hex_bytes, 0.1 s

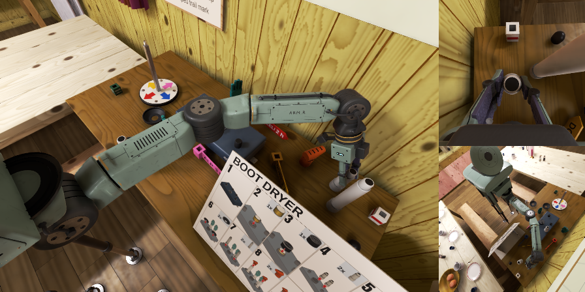R 406 571 281, 32 88 -35, -74 0 -67, 33. Base. Camera 647, 1 82 57, 100 -2 0

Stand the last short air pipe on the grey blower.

8397FE77180C8037E7D2C800800800
